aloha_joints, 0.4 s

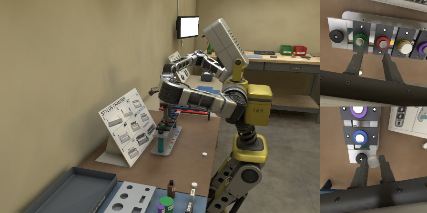R joints 114 33 -105 105 109 -84 -37, 416 -113 173, 0 0 -100, 97 26 0, 24. L joints 112 34 -100 113 -71 86 71, 370 97 174, -3 0 -100, -9 -100 0, 40. Torso joints 403. Base. Camera 63 1332 707, 26 -90 -35, -96 -27 0
[1.948, 0.591, -1.743, 1.966, -1.237, 1.500, 1.240, 0.36, 1.987, 0.585, -1.837, 1.829, 1.896, -1.463, -0.650, 0.22, 0.403, 0.000, 0.000, 0.000]

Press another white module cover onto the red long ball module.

[1.954, 0.914, -1.805, 2.156, -1.281, 1.550, 1.006, 0.36, 2.013, 0.491, -1.820, 1.880, 1.937, -1.431, -0.517, 0.01, 0.403, 0.000, 0.000, 0.000]
